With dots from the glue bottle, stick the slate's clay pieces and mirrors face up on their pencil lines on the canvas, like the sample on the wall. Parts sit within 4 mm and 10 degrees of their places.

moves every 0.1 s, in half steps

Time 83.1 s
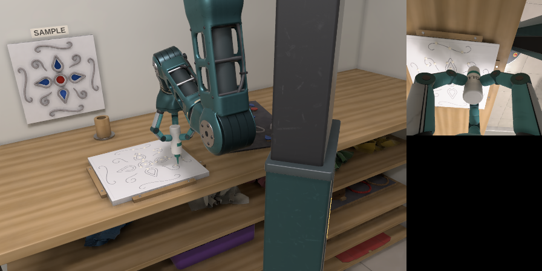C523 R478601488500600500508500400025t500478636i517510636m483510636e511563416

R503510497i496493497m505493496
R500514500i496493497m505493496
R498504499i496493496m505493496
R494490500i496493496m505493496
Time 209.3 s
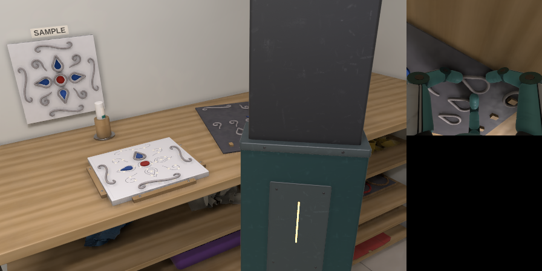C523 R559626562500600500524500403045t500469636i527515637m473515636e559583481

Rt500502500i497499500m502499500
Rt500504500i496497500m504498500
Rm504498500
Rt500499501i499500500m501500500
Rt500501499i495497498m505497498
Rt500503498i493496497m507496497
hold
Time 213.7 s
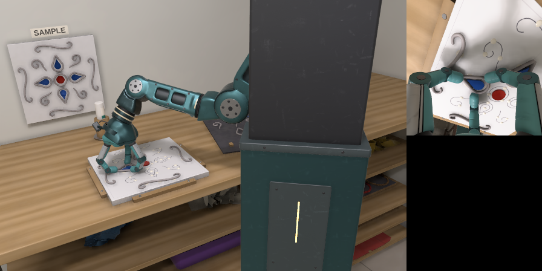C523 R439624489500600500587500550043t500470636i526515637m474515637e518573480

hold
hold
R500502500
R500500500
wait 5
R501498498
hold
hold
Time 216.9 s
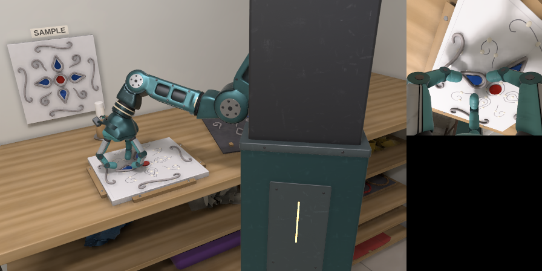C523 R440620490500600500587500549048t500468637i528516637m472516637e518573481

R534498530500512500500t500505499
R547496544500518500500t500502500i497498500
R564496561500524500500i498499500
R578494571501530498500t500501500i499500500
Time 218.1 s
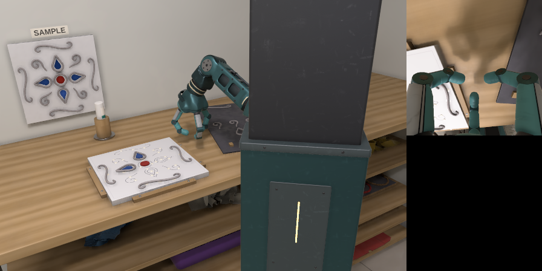C523 R491619536500600499597500475039t500473636i525514637m476514636e547582483

R587500581501544498500
R587500583503544499500
R587500583503544499500
R587500583501542498500
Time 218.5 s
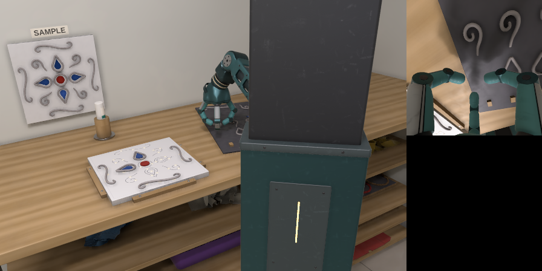C523 R510619553500600500583500445039t500473636i525514637m476514636e550582486

R587500583501542498500
R587500583503540499500
R584498579503538499500
R579500574501534498500
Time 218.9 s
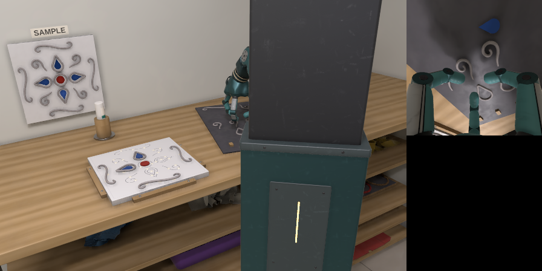C523 R529619571500600500563500423039t500473636i525514637m476514636e553580494

R566504561501528498500
R550510548502520501500
R531516529502512501500
R513516513501506498500
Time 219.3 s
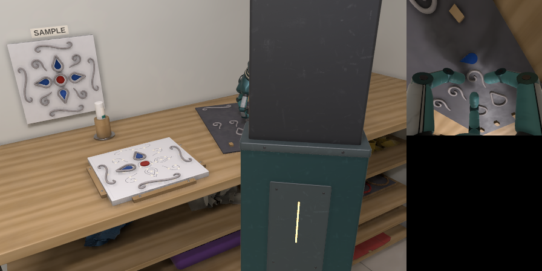C523 R539621580499600500552500415039t500473636i525514637m476514636e555578500

R503510503
R500504500
hold
hold
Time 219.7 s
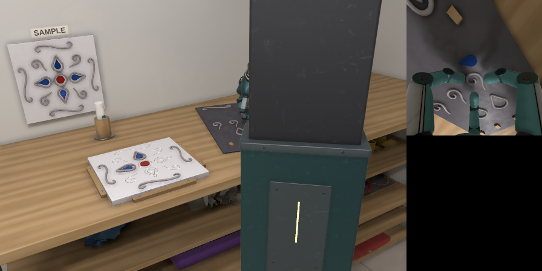C523 R539622580500600500552500415039t500473636i525514637m476514636e555578500

R500510500
R499520502
R498520499
R498512499
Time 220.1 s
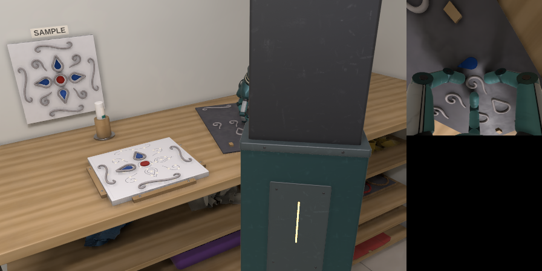C523 R539626580500600500552500415039t500473636i525514637m476514636e555578500

R500506500
hold
hold
Rt500502500i498499500m502499500
Rt500504500i496497500m504498500
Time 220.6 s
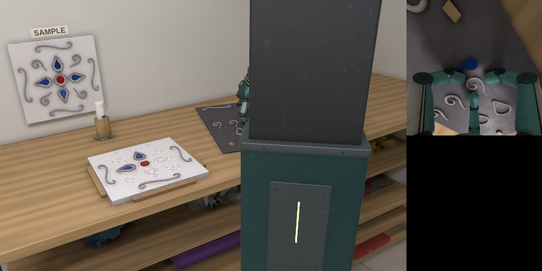C523 R539626580500600500552500415038t500474636i524514636m476514636e555578500

Rt500504500m504498500
Rt500504500i496497500m504498500
Rt500503500i496497500m504498500
Rt500503500i496497500m504498500
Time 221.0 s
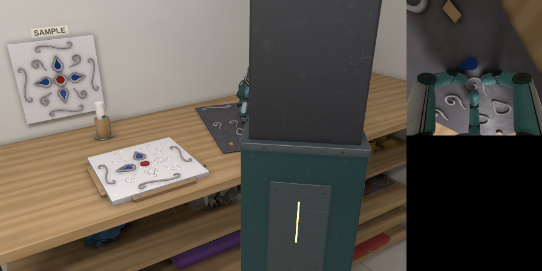C523 R539626580500600500552500415027t500478637i519511637m481511636e555578500

Rt500503500i496497500m504498500
Rt500499499i499499499m501499499
Rt500502498i496498497m504498497
Ri495497496m505497496
hold
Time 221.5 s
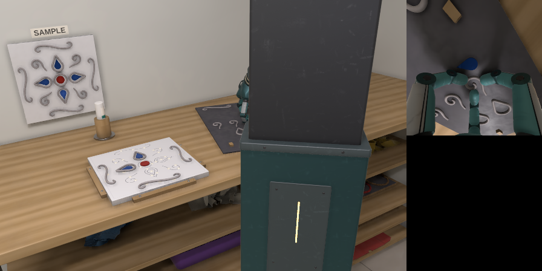C523 R539626580500600500552500415027t500478636i518510637m481511637e555578500

hold
R500490500i496497497
R497476497500498500500
R481466488500494500500m504497497
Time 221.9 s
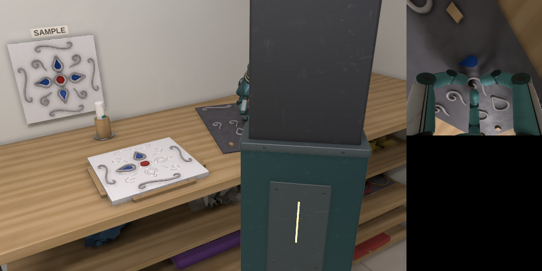C523 R538623579500600500553500415027t500478636i518510637m481511637e555578500

R462464473500490500500
R437474454500482500500
R417486439500476500500
R404494431500472500500
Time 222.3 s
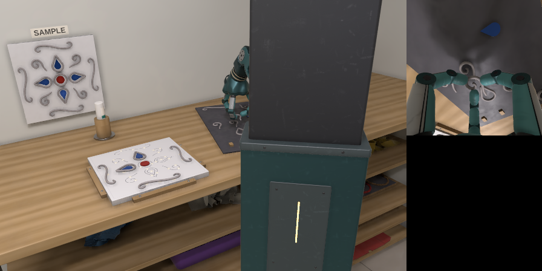C523 R523618569501600501565500424027t500478636i518510637m481511636e552579495

R401498428497470501500
R401500428497468501500
R401502428499468502500
R401500428499468502500
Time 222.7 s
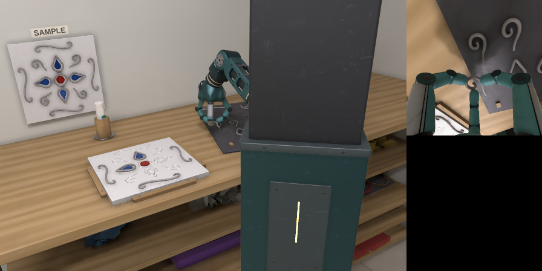C523 R501618553500600500581500442027t500478636i518510637m481511636e547581489

R401500428500468500500
R401500428500468500500
R401500428499468502500
R401500430497470501500
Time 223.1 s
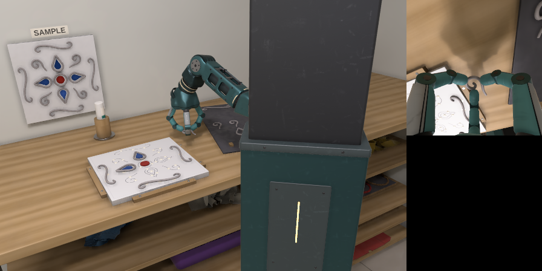C523 R479618538501600501593500463027t500478636i518510637m481511636e541580487

R401500430497472501500
R401500430499472502500
R403500429499474502500
R403498429499476502500
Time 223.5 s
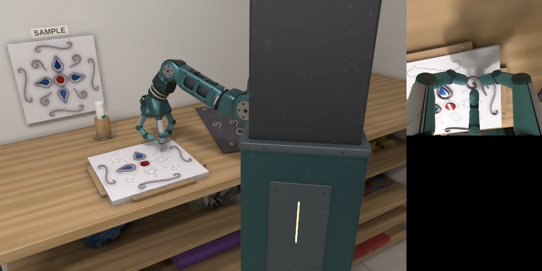C523 R457618522501600500598499482027t500478636i518510637m481511636e531577487

R401498428499476502500
R404500431499478502500
R411502436499480502500
R427506447499484502500
